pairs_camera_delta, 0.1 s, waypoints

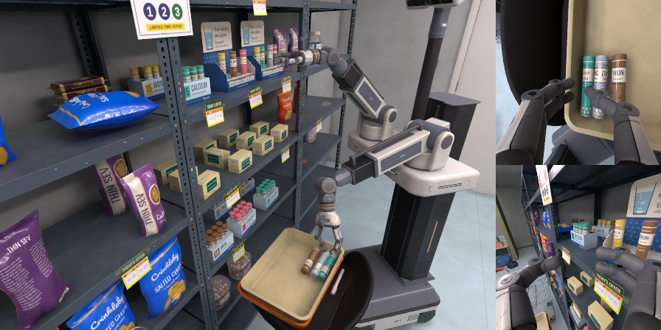R 111 -401 1079, -92 21 -34, -39 -40 83, 46, tips 0 -32 130, 12 31 130, -12 31 130. L 314 323 1084, 6 100 1, -77 4 63, 15, tips 0 18 146, 12 -14 147, -12 -14 147. Camera 1657, -4 -89 -45

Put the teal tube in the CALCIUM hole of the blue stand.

R: position x=+2 y=-1 z=+1 grip=+1 thumb thumb_x=+0 thumb_y=-1 thumb_z=+1 index index_x=+0 index_y=+1 index_z=+0 middle middle_x=+0 middle_y=+1 middle_z=+0 | L: position x=+0 y=+0 z=+0 rotation rx=+0.0 ry=+0.3 rz=+0.0 grip=-9 thumb thumb_x=+0 thumb_y=-6 thumb_z=+0 index index_x=+0 index_y=+4 index_z=+0 middle middle_x=+0 middle_y=+4 middle_z=+0
